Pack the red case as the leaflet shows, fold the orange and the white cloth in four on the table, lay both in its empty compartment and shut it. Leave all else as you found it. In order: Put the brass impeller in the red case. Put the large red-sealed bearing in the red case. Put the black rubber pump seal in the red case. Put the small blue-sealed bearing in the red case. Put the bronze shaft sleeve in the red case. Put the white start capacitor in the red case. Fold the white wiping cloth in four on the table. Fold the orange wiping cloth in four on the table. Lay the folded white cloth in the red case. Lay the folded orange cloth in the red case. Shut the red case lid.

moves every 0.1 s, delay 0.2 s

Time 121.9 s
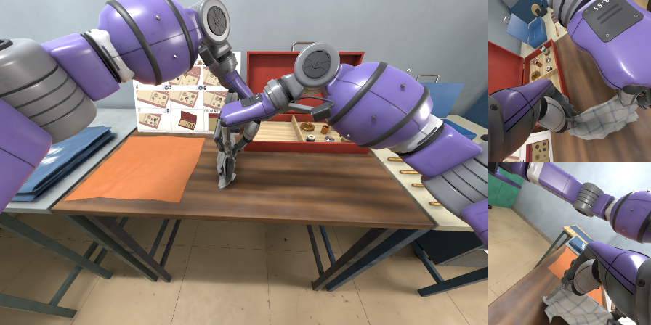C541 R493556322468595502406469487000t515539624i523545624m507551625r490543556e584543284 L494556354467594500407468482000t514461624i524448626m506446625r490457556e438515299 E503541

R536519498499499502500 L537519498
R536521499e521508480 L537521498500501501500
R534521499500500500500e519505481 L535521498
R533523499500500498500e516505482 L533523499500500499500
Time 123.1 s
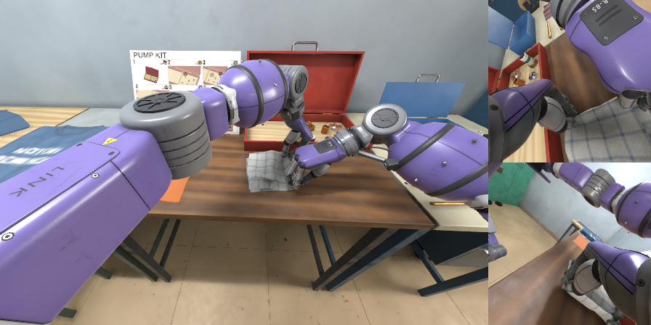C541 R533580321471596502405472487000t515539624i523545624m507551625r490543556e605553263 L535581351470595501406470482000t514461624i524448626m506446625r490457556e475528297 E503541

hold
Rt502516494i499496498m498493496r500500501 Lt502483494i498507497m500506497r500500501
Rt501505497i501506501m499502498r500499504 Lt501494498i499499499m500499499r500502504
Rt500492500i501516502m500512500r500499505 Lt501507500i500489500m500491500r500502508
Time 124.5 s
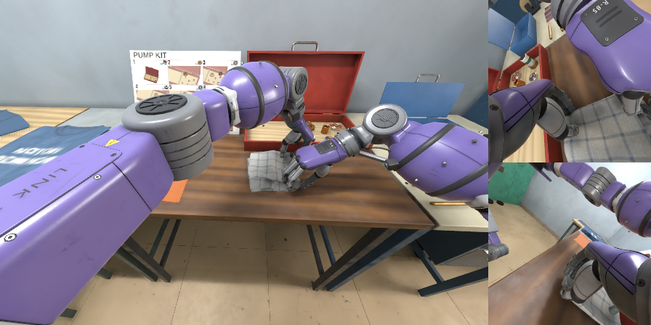C541 R534581321472596502405473487024t515527624i524566626m506566626r490540566e605553263 L535581351470596501406471482025t515473624i523434625m506434625r490460566e475529297 E503541

R490484500498514498500 L464480502502486497500
R490490501498517497500 L457485502502483496500
R488491501498517498500 L452485502502483496500
R486492501497516498500 L450488500502484496500e445491495
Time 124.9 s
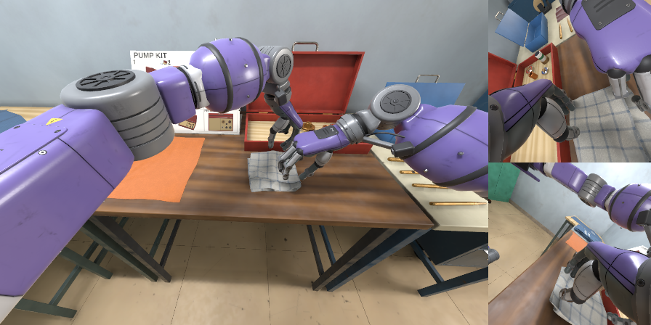C541 R530570321474597503403474500031t515524624i524570626m506570626r490540566e606548264 L523570352473596500408474471032t515476624i523430625m507430625r490460566e458522300 E503541

R484493502497516498500e500490504 L450490498502485496500e446491490
R483494504498516498500 L452494496501485496500e450497487
R483495506498517498500 L454498494502484497500e455498485
R484497506498517498500 L452502492502482497500e452501480
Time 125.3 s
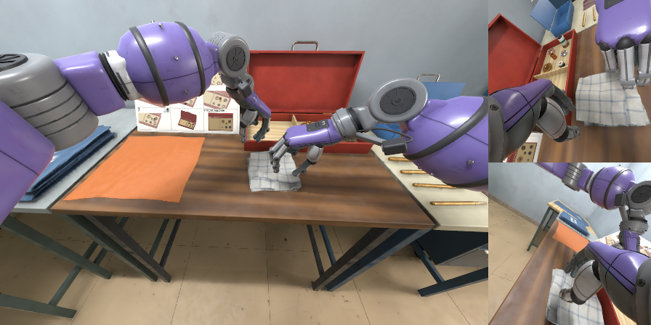C541 R524567321479598504406479525032t515524624i524571626m506570626r490540566e607545264 L502564352479598497417481448032t515476624i524430625m507430625r490460566e432518298 E503541

R487498505498517498500 L449502491502482496500e452503476
R488499505497517498500 L449502490501483496500e455503473
R488498507497517498500 L448501490502483496500e459501471
R487500507498517498500 L448503490502483497500
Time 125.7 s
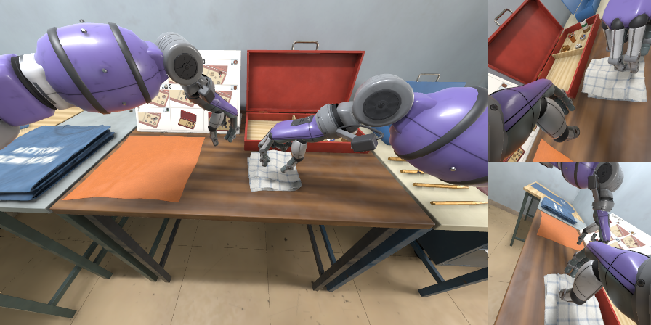C542 R518565324484598506414483549032t515524624i524571626m506570626r490540566e604541268 L481564349486599496432488427032t515476624i524430625m507430625r490460566e411519289 E503541

R487500508498517497500 L448502490502483497500
R486501509497517497500 L447503489502483496500
R485500509498517498500 L449502490502483496500
R485500509498516498500 L454502491501485497500
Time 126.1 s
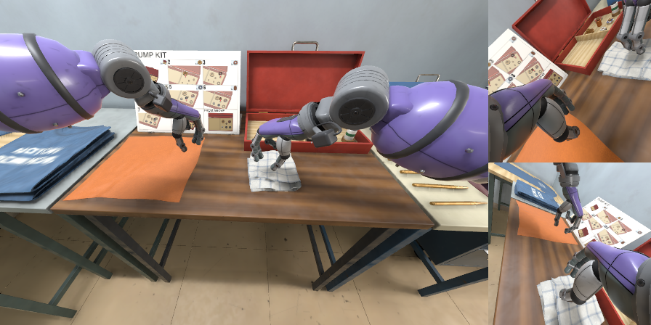C541 R512565327489599506429488570032t515524624i524571626m506570626r490540566e599539274 L458565345493600497453494412032t515476624i523430625m507430625r490460566e393521276 E503541

R486501509498517498500 L458503492501486498500
R486501509498517498500 L466502494501489498500e486502476
R486501509498517497500 L473501495501491498500e490500481
R486501509498516497500 L486501497
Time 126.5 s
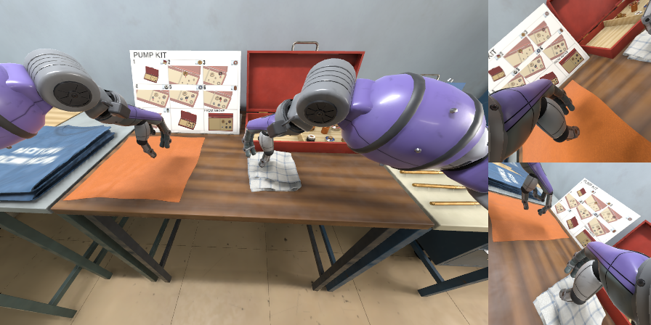C541 R506565331493600504449493586032t515524624i524571626m506570626r490540566e590538281 L438566341499600499475499403032t515476624i523430625m507430625r490460566e382524262 E503541

R486502509498516498500
R487501508498515498500
R489501507498513498500e478492510
R491500506498510498500
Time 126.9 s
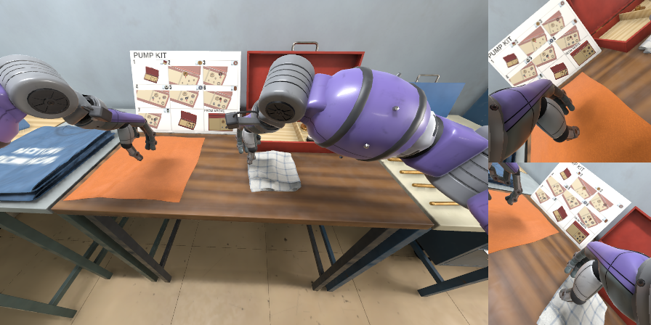C541 R500566335497600502472498596032t515524624i524571626m506570626r490540566e579536288 L430567339501600500483500402032t515476624i523430625m506430625r490460566e379525256 E503541

R493500504499508499500
R496500502500504499500
hold
R500500500500500500500
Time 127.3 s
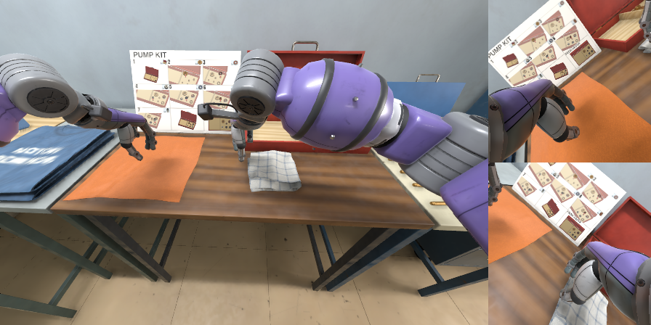C541 R496566338500600499488501599032t515524624i524571626m506570626r490540566e571533291 L431567339501600500482500402032t515476624i523430625m506430625r490460566e379525256 E503541

hold
hold
B501503500
B502508500
B504515501
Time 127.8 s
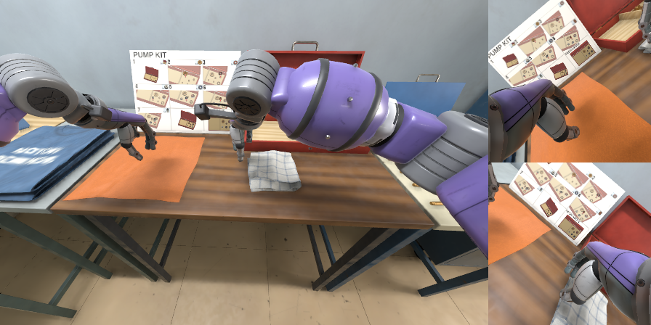C541 R496566338500600499490501599032t515524624i524571626m506570626r490540566e570533292 L430567339501600500482500402032t515476624i523430625m507430625r490460566e379525256 E503541

B505521501
B506526501
B506529501
B507532501
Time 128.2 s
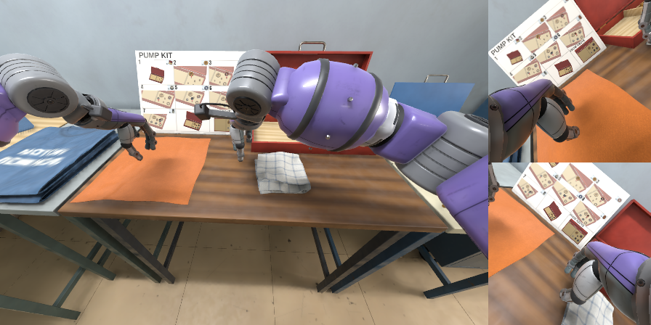C541 R496566338500600499489501599032t515524624i524571626m506570626r490540566e571533291 L430567339500600500482500402032t515476624i523430625m506430625r490460566e381525256 E503541

B508534501
B508534501
B507534501
B507533501
